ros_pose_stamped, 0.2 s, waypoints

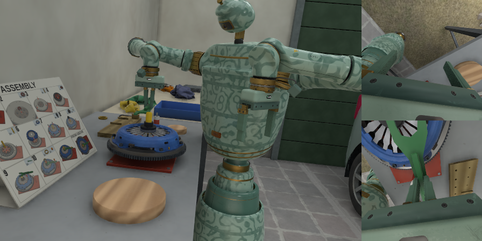R 405 -158 170, 0 0 -100, 75 -66 0, 12. L 374 364 190, 1 1 -100, 100 3 1, 110. Base. Camera 996 839 386, -59 -77 -23, -80 59 9
right_pose: {position: {x: 0.4046, y: -0.1575, z: 0.1703}, orientation: {x: -0.912, y: -0.411, z: 0.002, w: 0.001}}
right_gripper: {position: 0.0116}
left_pose: {position: {x: 0.3736, y: 0.3638, z: 0.1902}, orientation: {x: -0.696, y: -0.718, z: -0.005, w: 0.001}}
left_gripper: {position: 0.1100}
base: {forward: 0.0000, left: 0.0000, turn_left: 0.000}

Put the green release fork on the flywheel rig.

right_pose: {position: {x: 0.3955, y: -0.1489, z: 0.1661}, orientation: {x: -0.913, y: -0.408, z: -0.002, w: 0.002}}
right_gripper: {position: 0.0004}
left_pose: {position: {x: 0.3736, y: 0.3641, z: 0.1899}, orientation: {x: -0.698, y: -0.716, z: -0.005, w: -0.003}}
base: {forward: 0.0001, left: 0.0001, turn_left: 0.000}
